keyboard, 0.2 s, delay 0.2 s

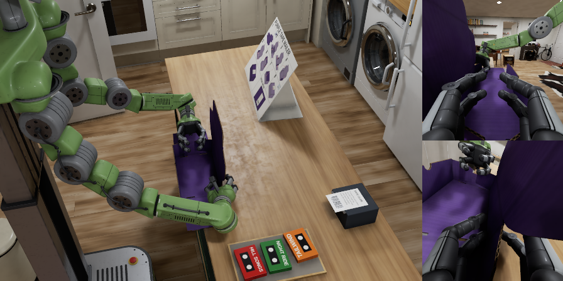R -30 1208 1148, -2 37 93, 93 -34 16, 18, tips 18 -17 147, 18 16 146, -18 17 147, -18 -16 146. L -130 1153 1302, 16 7 -98, -99 1 -16, 22, tips 19 19 146, 18 -19 147, -18 -18 147, -18 19 147. Base. Camera 2112, -4 66 75, 100 5 0

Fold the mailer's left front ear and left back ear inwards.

R> d4 r3 s33 z10 thumb 0 -4 0 index 0 4 -1 middle 0 2 0 ring 0 -4 -1 L> ring 0 1 -1
